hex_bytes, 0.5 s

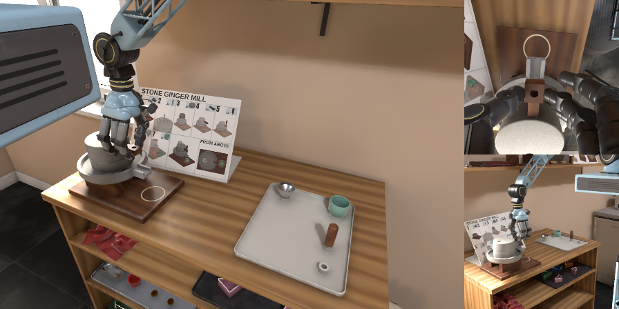R -296 406 712, -4 100 -3, -39 -4 -92, 26, tips 0 -37 176, 30 33 178, 0 12 179, -30 34 178. Camera 596, 1 51 86, 100 -2 0

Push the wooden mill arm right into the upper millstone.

7D97FA801800800800EDC800800800800800800800800800800800800
